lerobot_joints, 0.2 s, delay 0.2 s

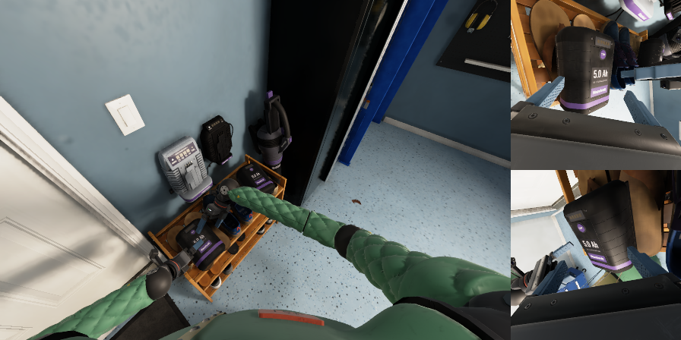R joints 31 15 -63 87 -105 78 11, 547 171 239, -45 51 -73, 50 -54 -68, 110. L joints -13 54 -44 124 -18 -39 -69, 453 242 233, 70 -25 -66, 27 -77 58, 110. Torso joints 789. Camera 136 -2 1085, 65 -6 -75, -8 -100 0
{"right_j1.pos": 30.7, "right_j2.pos": 14.9, "right_j3.pos": -63.2, "right_j4.pos": 87.2, "right_j5.pos": -104.7, "right_j6.pos": 78.5, "right_j7.pos": 11.1, "right_grip.pos": 100, "left_j1.pos": -13.4, "left_j2.pos": 54.4, "left_j3.pos": -43.6, "left_j4.pos": 123.6, "left_j5.pos": -17.6, "left_j6.pos": -39.3, "left_j7.pos": -68.7, "left_grip.pos": 100, "t1.pos": 788.9}

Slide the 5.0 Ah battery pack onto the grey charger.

{"right_j1.pos": 29.5, "right_j2.pos": 12.4, "right_j3.pos": -63.4, "right_j4.pos": 81.7, "right_j5.pos": -106.0, "right_j6.pos": 76.2, "right_j7.pos": 7.2, "right_grip.pos": 100, "left_j1.pos": -12.4, "left_j2.pos": 51.3, "left_j3.pos": -44.1, "left_j4.pos": 117.9, "left_j5.pos": -19.7, "left_j6.pos": -36.3, "left_j7.pos": -68.8, "left_grip.pos": 100, "t1.pos": 789.0}
